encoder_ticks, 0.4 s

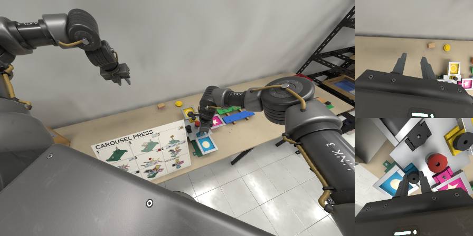R joints 90 -10 -124 69 -58 11 -110, 533 19 106, 0 0 -100, 98 22 0, 27. L joints 124 62 -119 115 -78 -11 -12, 528 474 354, 41 19 -89, 47 -88 3, 38. Torso joints 889. Base. Head 20 52. Camera 122 27 728, 58 21 -79, 34 -94 0
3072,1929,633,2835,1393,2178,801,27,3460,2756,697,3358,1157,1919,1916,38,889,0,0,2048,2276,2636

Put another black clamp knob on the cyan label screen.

3054,1938,666,2825,1363,2155,927,0,3460,2755,698,3358,1156,1919,1917,38,889,0,0,2048,2275,2636
